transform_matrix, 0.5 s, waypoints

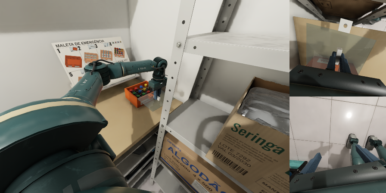R -104 -301 478, -1 0 -100, -31 95 0, 110. L 524 398 930, 0 0 -100, -99 10 0, 13. Base. Head 46 35. Camera 90 63 1318, 57 58 -58, 72 -70 0
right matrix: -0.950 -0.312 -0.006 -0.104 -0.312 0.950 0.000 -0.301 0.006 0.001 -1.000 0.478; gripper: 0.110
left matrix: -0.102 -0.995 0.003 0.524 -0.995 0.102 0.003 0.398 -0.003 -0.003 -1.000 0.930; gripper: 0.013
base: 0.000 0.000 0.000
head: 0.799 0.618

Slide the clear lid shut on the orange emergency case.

right matrix: -0.950 -0.312 -0.006 -0.104 -0.312 0.950 -0.001 -0.301 0.006 0.001 -1.000 0.478
left matrix: -0.101 -0.995 0.001 0.532 -0.995 0.101 -0.001 0.480 0.001 -0.001 -1.000 0.929; gripper: 0.000
head: 0.796 0.618
